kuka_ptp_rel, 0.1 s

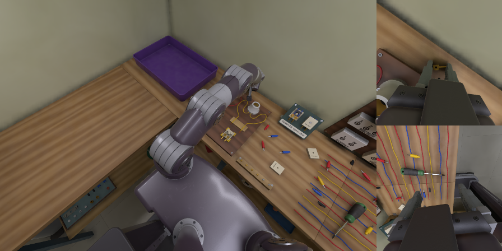R joints 40 13 22 100 0 44 42, 347 -429 172, 1 0 -100, -99 -13 -1, 94. L joints 3 70 12 47 -22 27 39, 702 262 4, 43 19 -88, 41 -91 0, 34. Torso joints 688. Base. Camera -11 46 732, 34 34 -88, 71 -70 0

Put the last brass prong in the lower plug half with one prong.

L: PTP_REL {A1 -0.01, A2 -0.08, A3 0.03, A4 0.06, A5 -0.07, A6 0.04, A7 0.06}
L: GRIP(29.8)
